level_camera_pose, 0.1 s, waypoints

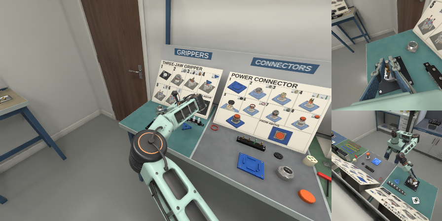R -34 486 639, -64 59 49, 59 -2 80, 13. Base. Camera 605, 0 59 81, 100 0 0
R491622410436559549559498580013 B500500500

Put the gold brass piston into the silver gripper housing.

R491624410436559549559498580000
